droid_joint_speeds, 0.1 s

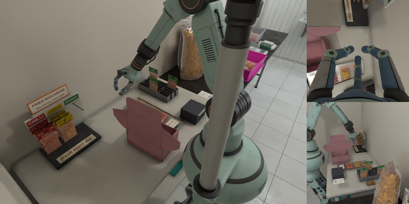R joints 7 19 121 62 31 -27, 499 54 253, 37 40 -84, 83 -56 9, 22, tips 0 -19 147, 16 10 147, -17 10 146. Torso joints 319. Base. Camera -147 589 837, 49 -61 -62, -77 -64 1

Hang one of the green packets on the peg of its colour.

[0.49, -0.06, 0.26, 0.44, -0.06, -0.36, 0.84, 0.000, 0.000, 0.000, 0.000, 0.000, 0.000, 0.000, 0.000, 0.000, 0.000, 0.000, 0.000, 0.00]
